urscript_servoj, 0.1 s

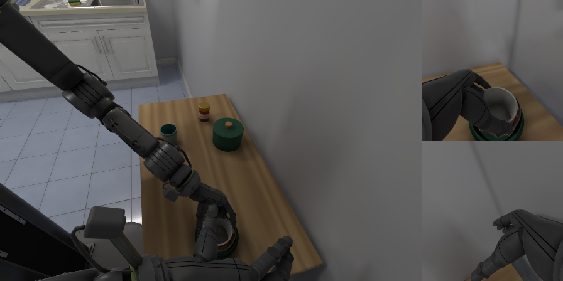R joints -2 7 0 123 23 -47 58, 533 -148 283, 54 74 -40, 83 -55 10, 81, tips 13 -10 103, 18 89 104, 3 90 105, -11 90 102, -24 88 86. L joints 21 10 -51 81 2 -38 78, 516 -68 64, 9 -62 -78, -99 -14 -1, 47, tips 14 2 104, 11 -78 105, 6 -38 53, -9 -36 47, -18 -35 43. Torso joints 856. Camera 471 -239 543, 8 69 -72, 100 -9 3
servoj([-0.0311, 0.1191, -0.0041, 2.1424, 0.3968, -0.8209, 1.0057]) # right
rq_move(0) # right
set_thumb([0.013, -0.010, 0.103]) # right
set_index([0.018, 0.089, 0.104]) # right
set_middle([0.003, 0.090, 0.105]) # right
set_ring([-0.011, 0.090, 0.102]) # right
set_little([-0.024, 0.088, 0.086]) # right
servoj([0.3596, 0.1710, -0.8869, 1.4117, 0.0408, -0.6677, 1.3595]) # left
rq_move(107) # left
set_thumb([0.014, 0.002, 0.104]) # left
set_index([0.011, -0.078, 0.105]) # left
set_middle([0.006, -0.038, 0.053]) # left
set_ring([-0.009, -0.036, 0.047]) # left
set_little([-0.018, -0.035, 0.043]) # left
set_torso([0.856])

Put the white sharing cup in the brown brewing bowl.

servoj([0.3598, 0.1708, -0.8870, 1.4107, 0.0417, -0.6683, 1.3593]) # left
rq_move(155) # left
set_thumb([0.014, -0.023, 0.104]) # left
set_index([0.014, -0.055, 0.105]) # left
set_ring([-0.009, -0.036, 0.046]) # left
